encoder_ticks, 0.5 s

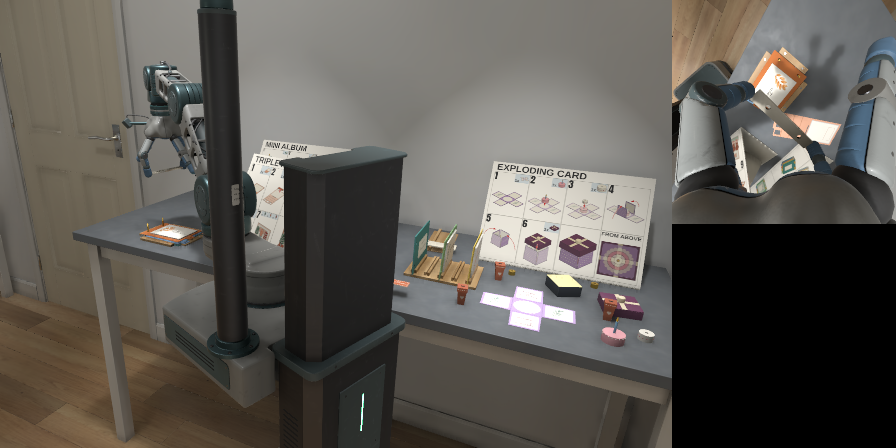R joints 5 6 37 52 3 91 64, 690 -105 215, 1 0 -100, 22 -98 0, 108, tips 0 -62 158, 120 0 141, 0 64 158, -120 0 142. Torso joints 583. Base. Camera -679 553 557, 66 -68 -33, -71 -70 3
2104,2111,2464,2640,2084,3081,2772,108,0,-62,158,120,0,141,0,64,158,-120,0,142,583,0,0,2048

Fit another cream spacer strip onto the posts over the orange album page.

1865,2384,2644,2599,2049,2948,2696,105,0,-61,158,120,0,142,0,62,158,-121,0,142,583,0,0,2048
